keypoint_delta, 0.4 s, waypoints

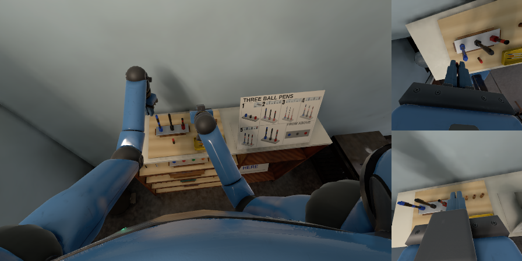R 14 637 504, -9 62 78, 99 0 12, 3. L -226 660 511, -1 100 0, 95 1 -32, 8. Base. Camera 859, 0 85 52, 100 0 0

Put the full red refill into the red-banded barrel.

R424480496504500501495500500 L499501501494499502508499497 B500500500
